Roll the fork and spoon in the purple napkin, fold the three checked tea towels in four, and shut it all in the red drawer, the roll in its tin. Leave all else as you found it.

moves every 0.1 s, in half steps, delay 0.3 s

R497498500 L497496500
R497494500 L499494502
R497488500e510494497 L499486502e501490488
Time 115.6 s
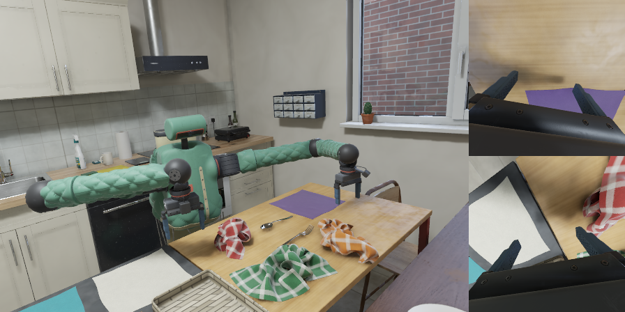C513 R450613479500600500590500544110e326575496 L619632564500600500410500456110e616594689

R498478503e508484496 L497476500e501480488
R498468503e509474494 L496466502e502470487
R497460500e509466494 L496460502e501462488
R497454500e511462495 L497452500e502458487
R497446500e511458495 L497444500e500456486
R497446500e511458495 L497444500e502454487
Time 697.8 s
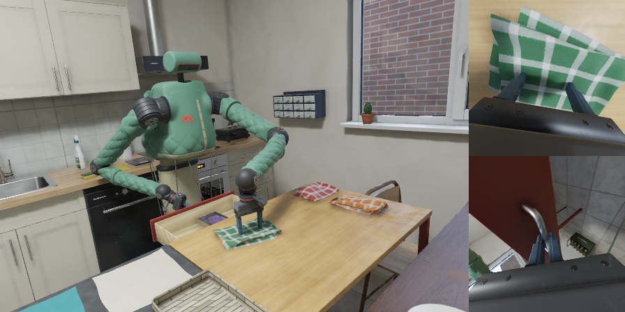C513 R432661633581552472463582544010e278600701 L505638523500600500410500457080e552566639

L474500504498534501500
L474500504500536500500
L471500504500536500500
L471500504498536501500
L471500504498536501500
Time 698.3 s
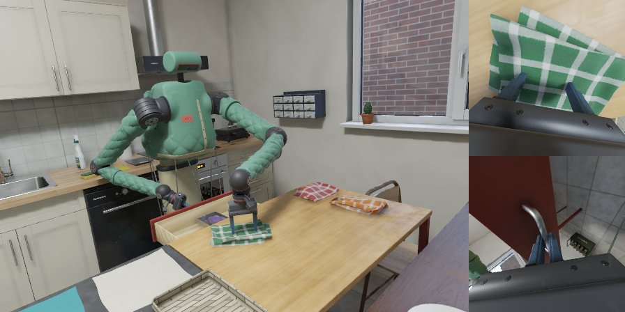C513 R432661633581552472463582543010e278600702 L499638522500600500401500488080e550565636

L471500504501534502500
L471500504501534502500
L473502505500534500500
L474500507500534500500
L473500508498532501500
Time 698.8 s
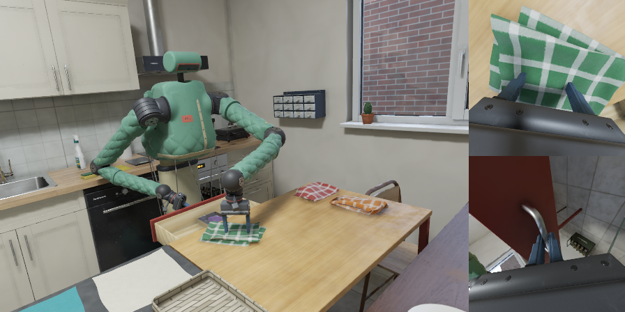C513 R432661633581552472463582544010e278600702 L492638522500600500402500520080e547565634

L473502508500532503500
L474500510501532502500
L475500508500528500500
L475502508500526500500
L477500510501526502500
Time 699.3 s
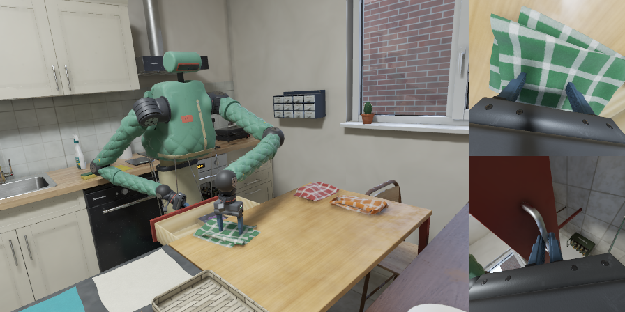C513 R432661633581552472462582544010e278600702 L485638523500600500413500548080e546564633

L477500510500526503500
L479502510498522501500
L482502513500520500500
L486502515501518502500
L489502515501514502500
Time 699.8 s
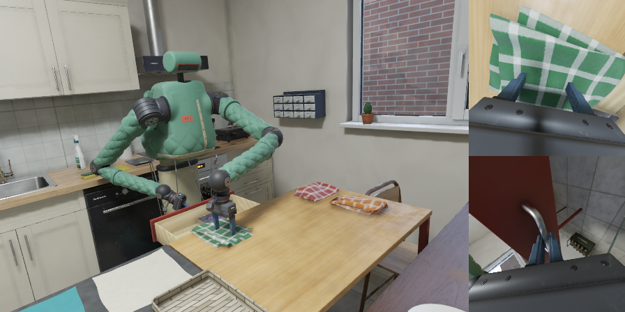C513 R432661633581552472463582544010e278600702 L480638525500600500425500567080e544564632

L489502515
L489502515
L491502514
L494502511
hold
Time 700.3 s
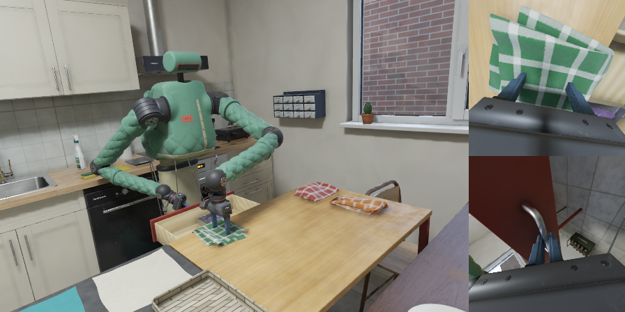C513 R432661633581552472462582544010e278600702 L476638527500600500437500577080e545564632

hold
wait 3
R500498503500500500505
hold
R500498500500502500510e509506513
Re517506525
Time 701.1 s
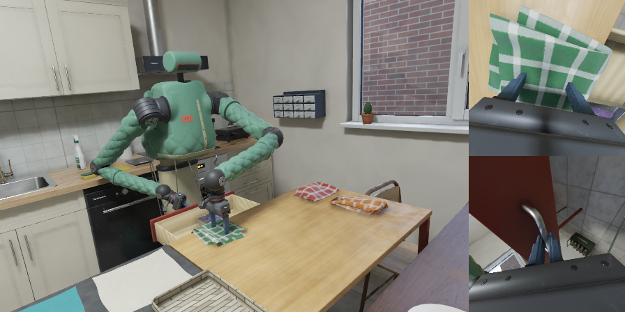C513 R432661633581552472463582544010e278600702 L475638529500600500437500577080e545564632

R500498503500502500504
R500498503498504501500
R498496501e518504532
R488488505500502500500e508492533
R477482510e497478530
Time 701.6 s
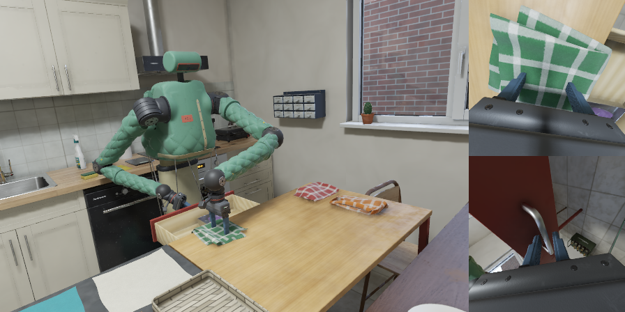C513 R432661633580552471463582544024e280600706 L475638529500600500437500577080e545564632

R471480512e490470528
R471476512497500497504e486466523
R466466498489500491500e470460499
R462456480480500483505e449454463
R459452472474500480500e431448427
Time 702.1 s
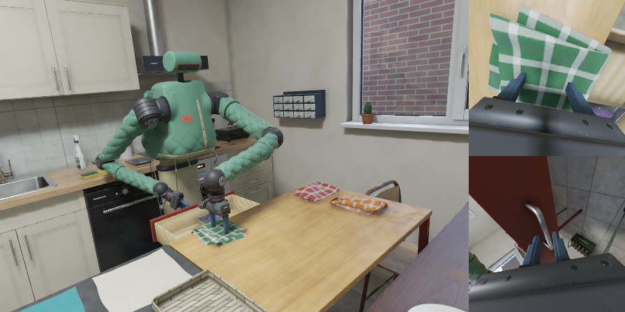C513 R427658634580552469464582544024e281596715 L475638529500600500437500577080e545564632

R458452470474502480500
R459452472474502480500
R462450472476500479508
R481450463482502486500
R502452453490506495507
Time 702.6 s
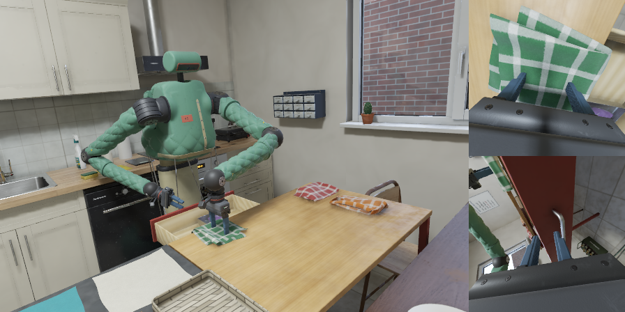C513 R416647628586533461477593528029e267582703 L475638529500600500437500577080e545564632

R512448450493508498500
R512448450495508497506
R510452448496508498500
R514454446496508498508
R525470444496508498500
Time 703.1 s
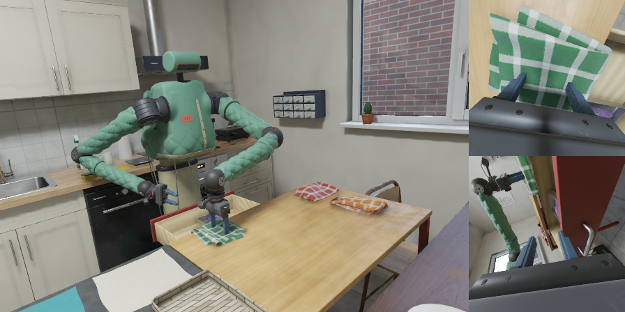C513 R414634616587520455486598516050e260576691 L475638529500600500437500577080e545564632

R535488443497508500508
R541496440e579604524
R544498441498506501508e579600505
R545500436497506500500e587600499
R542500439499506498508e588592497
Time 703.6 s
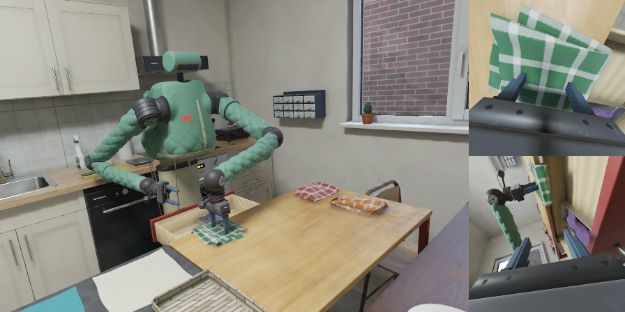C513 R420626600584518448488598515066e272592702 L475638529500600500437500577080e545564632

R542498442500506500500e587586490
R542498442498506501508
R542498439498506501500
R541500443498506501500
R536510450e566556463
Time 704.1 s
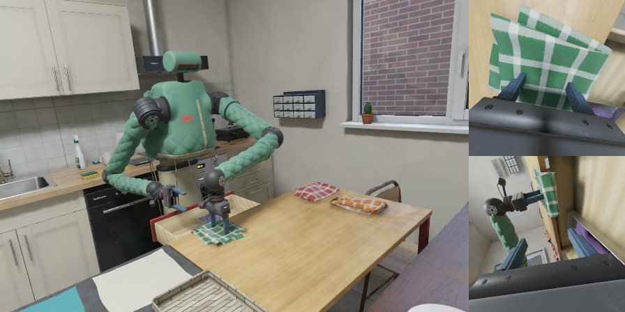C513 R432627583581517444489598514089e294616702 L475638529500600500437500577080e545564632

R531520460500502500504
R525526462500500500500
R525526465
R523522469
R520518477
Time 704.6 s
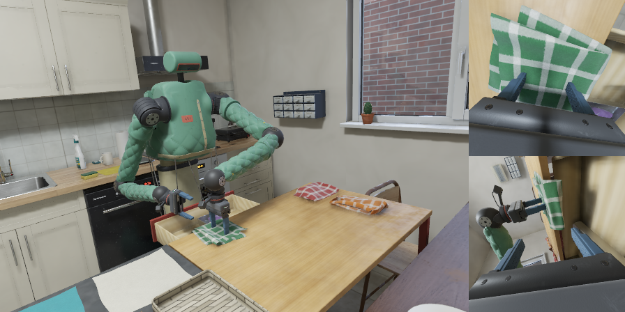C513 R442630569579517441489598514094e313632695 L475638529500600500437500577080e545564632

R515512484e513514470
R511508488500500500503e509510474
R505504493
hold
hold
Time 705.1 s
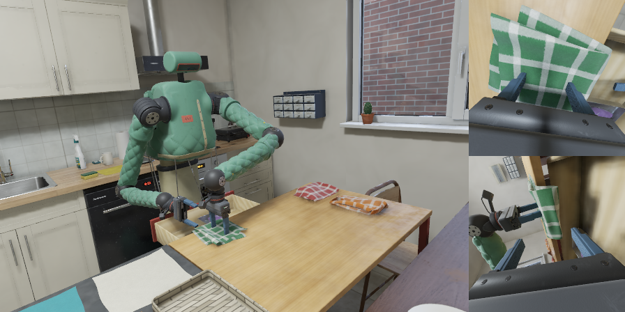C513 R447636562579517441489598514094e318637687 L475638529500600500437500577080e545564632

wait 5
R501496504
hold
hold
hold
R506500498500500500497
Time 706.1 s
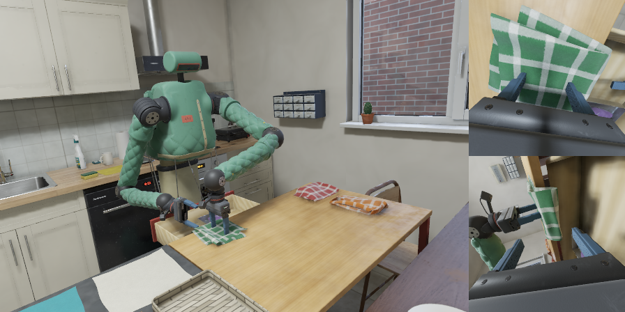C513 R447636561579517441489598514097e319638685 L475638529500600500437500577080e545564632

R512504495
R516506491
R516506488498500501490
R521508484
R525512480500500500494
R528514478e529518466
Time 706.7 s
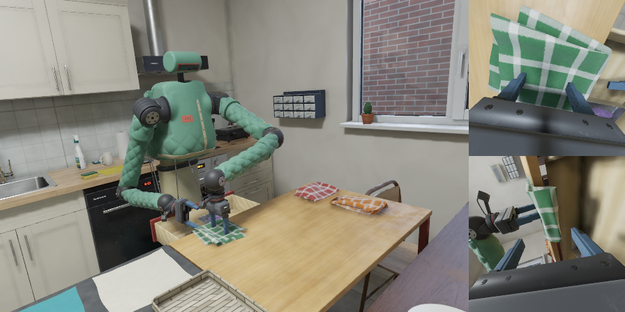C513 R449638559579517441489598514094e321639684 L475638529500600500437500577080e545564632

R530512479
R527508482
R525504483
R528508486500500500500
R530512489
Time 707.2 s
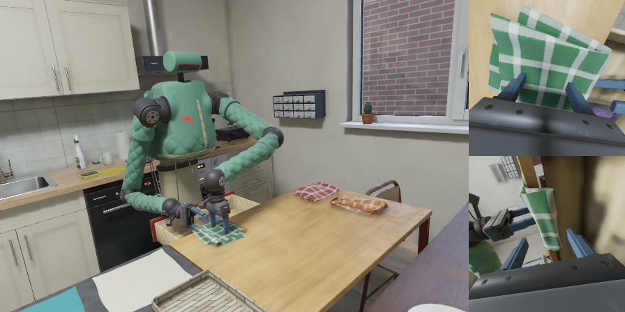C513 R456641553579517441489598513078e328643678 L475638529500600500437500577080e545564632

R501500502500500500500 L503498500500500500500
hold
R500500503500500500500 L501500502
hold
hold
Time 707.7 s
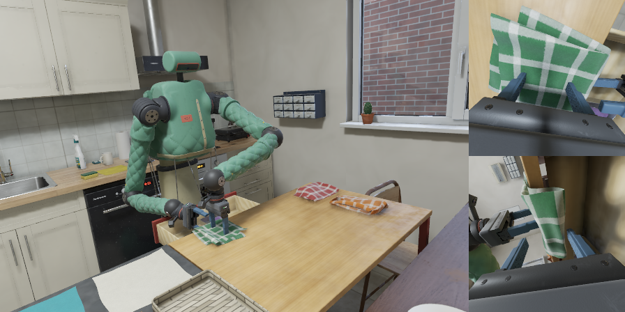C513 R459640549579516441489599512078e333645675 L474638529501600500437500577080e545564632

R500496503500500500500
R498490504
R498482504
R497478505
R498484507
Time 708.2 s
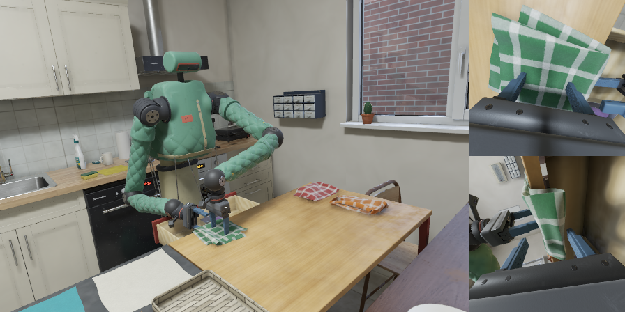C513 R460640549579515441489599511078e332645675 L475638529500600500437500577080e545564632

R498492504
hold
hold
hold
hold
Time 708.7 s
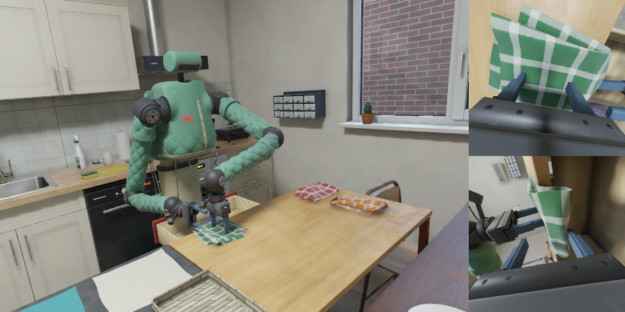C513 R459637550579516441489599512078e333645676 L475638529501600500437500577080e545564632

R500498503501500502460
R501498502504500505500
R503496500507500505500
R502498499507500505476
R502500499508500506500
R503500500511500509521
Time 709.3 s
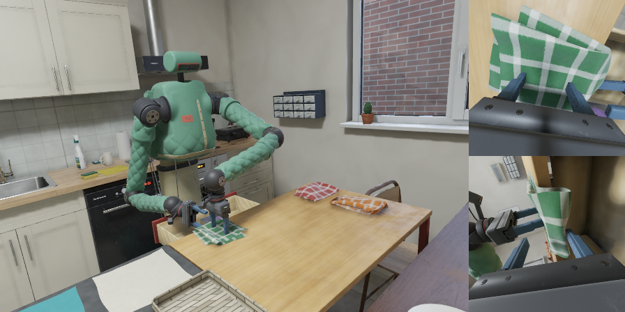C513 R459637549579517441488599512074e334646677 L475638529501600500437500577080e545564632

R504498499511500509500
R503498497511500509512
R502498499512500508500
R501498502508500506507
R501498502507500505500
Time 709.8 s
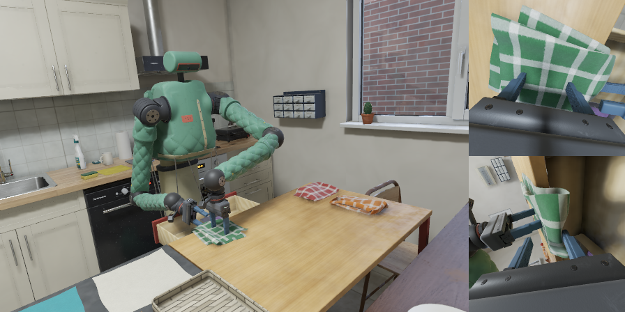C513 R460637548577528443482596521059e342648678 L475638529501600500437500577080e545564632

R501498502
R501498502503500503500
hold
R501498502500500500500
hold
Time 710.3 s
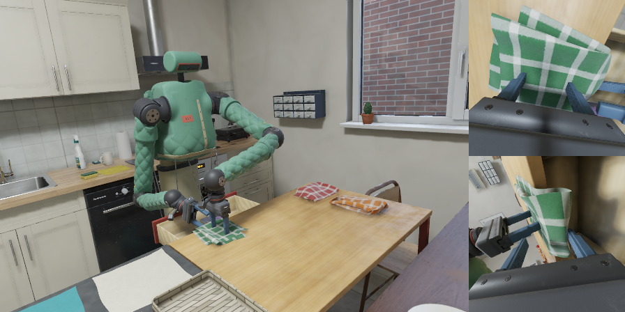C513 R460637548576536445477593529078e346649677 L475638529501600500437500577080e545564632

Re491500484
Re468496467
Re448492450
Re441488442
Re443484441
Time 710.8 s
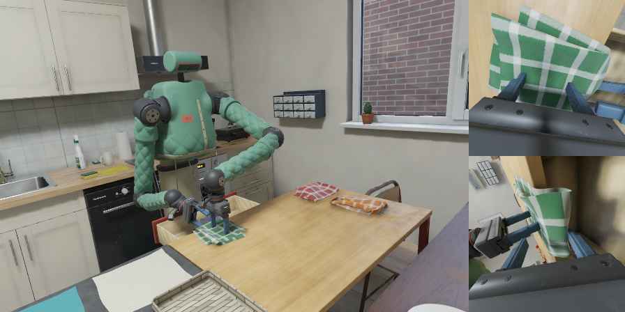C513 R460637548576536446476593529078e346649676 L475638529501600500437500577080e545564632

R500496503e446482441
Re450482440
Re452480439
Re454480439
Re456478438
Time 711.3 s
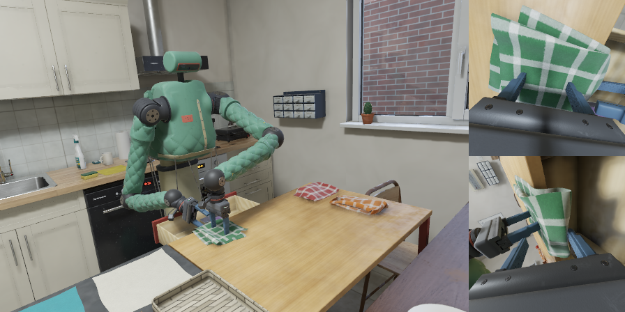C513 R460637548575537445476593529078e331645664 L475638529501600500437500577080e545564632

Re460476439
Re469480450
hold
hold
hold
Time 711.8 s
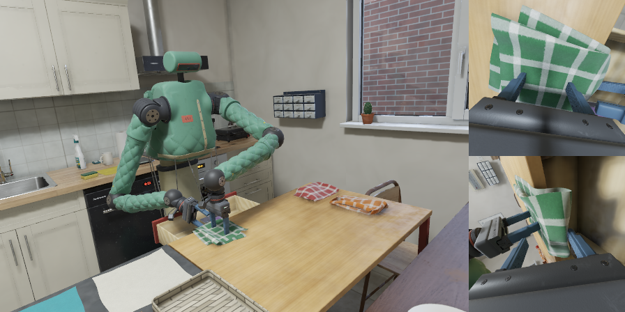C513 R460637548575536445476593529078e318639650 L475638529501600500437500577080e545564632

hold
R500498503 L498496504
R501500502e514508501 L498494504
R501502502501500502500e521512508 L500490503
R503502503503500503500e522512507 L500486503
R503504503503500503500e521510506 L500484503
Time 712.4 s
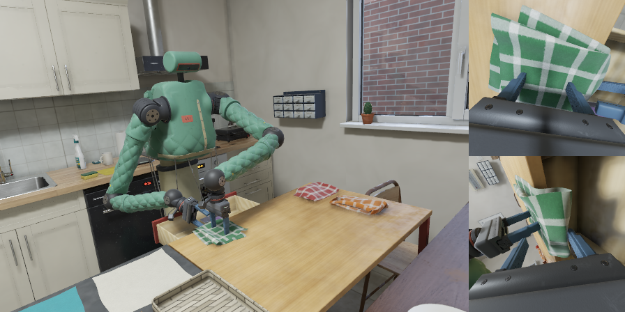C513 R460637548576536446476593529078e316638648 L475638529501600500437500577080e545564632

R503506503503500503497e522510507 L500482503498500501500
R501506502503500503497e524512506 L501480502
R501504502503500503500e524512506 L501480502
R503504503e525512507 L501478502
R503502503e525510510 L504476502
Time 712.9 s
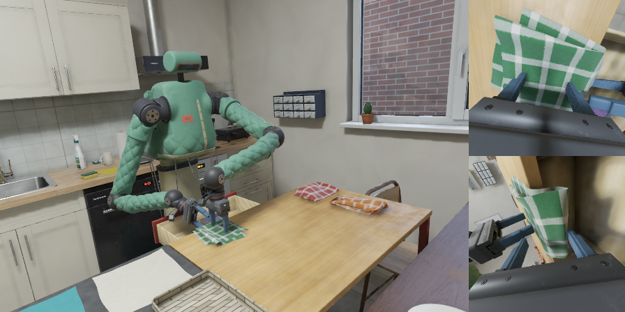C513 R461639548575539446474592531078e321641652 L475636529500600500437500577080e546563632

R501502502e525512510 L504476502
R501500502e524510509 L504476502
R501500502500500500500e518506503 L504476502
R501500502500500500497e512504495 L506476500
R501502502e508504491 L506476500
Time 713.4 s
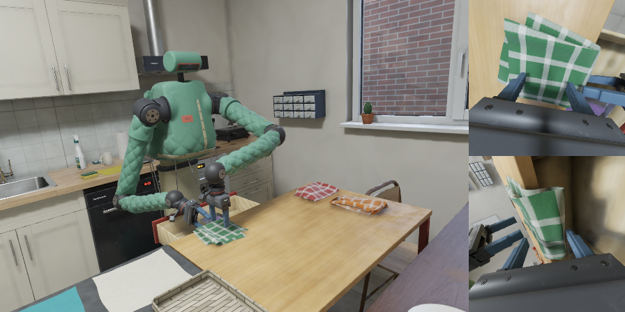C513 R461641547574541447473591532075e326643657 L475631529500600500437500577080e547560632

R503502500e506502489 L506476500
R504500502e506500489 L506476500
R503500503e506502489 L506476500
R504500502e508504491 L510478502
R504498499e511504488 L514478504
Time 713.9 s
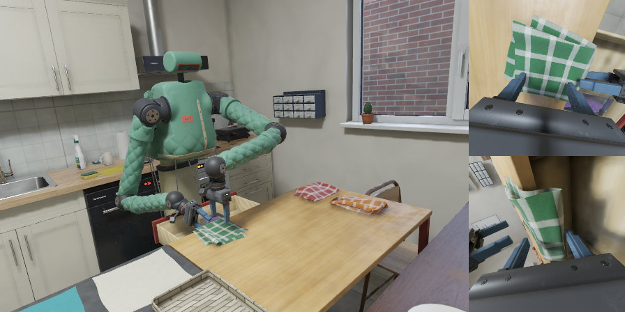C513 R462642547574541447473591533072e328644658 L477625528500600500437500577080e549557632

R504496499e509502486 L514480504
R504496499e509504486 L514480504
R504496499e509504486 L514480504
R504496499e509504486 L514480504
R506496500e509502486 L514478504
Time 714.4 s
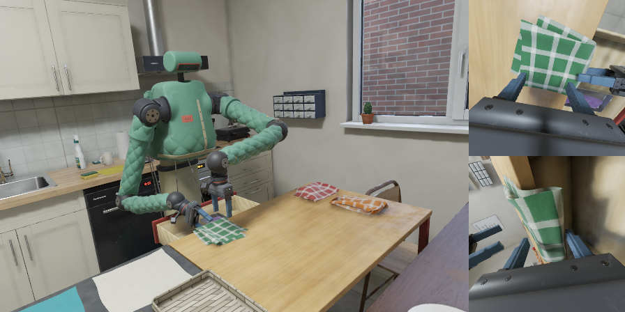C513 R463642547574541447473591533072e329645658 L479620528500600500437500577080e551555633

R506496500500500500497e511502488 L515478502
Re509502489 L518484505
R501494502 L521490508
R501494502500500500497 L522492510
R500494503500500500494 L521492508
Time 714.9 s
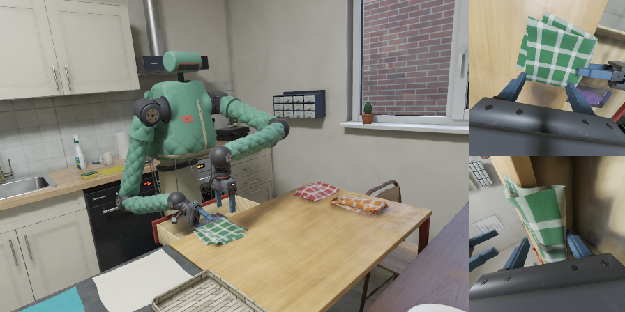C513 R464642546574541447473591533072e330645657 L483615528500600500437500577080e553552634

L519492510
R500494503500500500497 L521492508
L522490510
R501494504 L519490510
L511494506
